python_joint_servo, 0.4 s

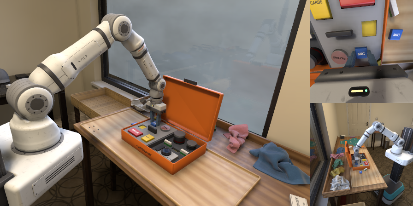R joints 23 53 91 0 36 1, 603 -229 74, 0 0 -100, 41 91 0, 35. Torso joints 573. Camera -399 -601 645, 86 33 -39, 37 -93 5
arm.servo_j([0.399, 0.920, 1.595, -0.004, 0.625, 0.024])
arm.gripper.move(0.035)
torso.move(0.573)

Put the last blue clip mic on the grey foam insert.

arm.servo_j([0.398, 0.912, 1.598, -0.004, 0.629, 0.024])
arm.gripper.move(0.050)
